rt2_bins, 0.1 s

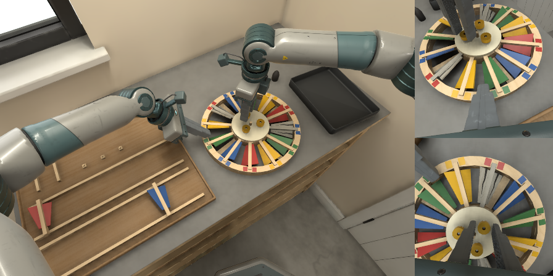R 659 -105 926, 0 0 -100, 72 -70 0, 32. L 639 40 904, -4 -62 -79, -100 6 0, 0. Base. Camera 248 128 1549, 49 -12 -86, -28 -96 -3

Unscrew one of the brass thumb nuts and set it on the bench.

0 128 127 128 128 128 85 190 128 128 128 128 128 128 255 128 128 128
